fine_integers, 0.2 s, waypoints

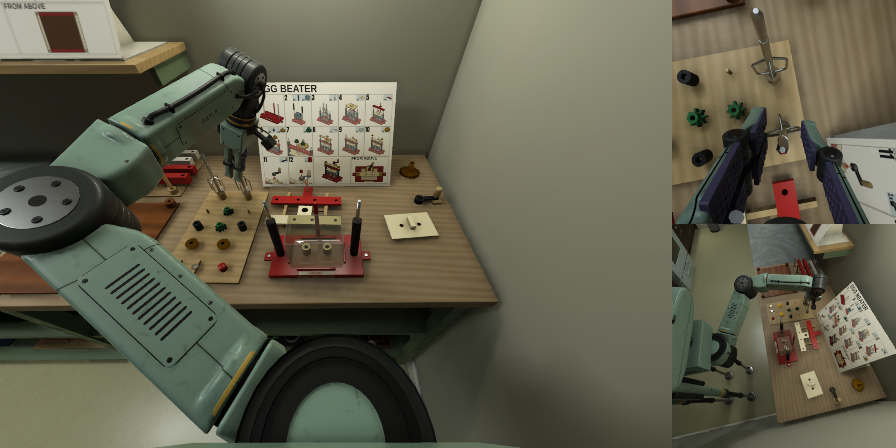R 761 271 116, 8 37 -93, 98 -21 0, 32. Base. Head 0 48. Camera 235 0 474, 67 0 -74, 0 -100 0
76110,27069,11556,-22309,-18021,-4368,3215,0,0,0,-8,8392

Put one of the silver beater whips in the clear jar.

76086,27039,11509,-22305,-18158,-4252,19,-4,5,-1,3,8389
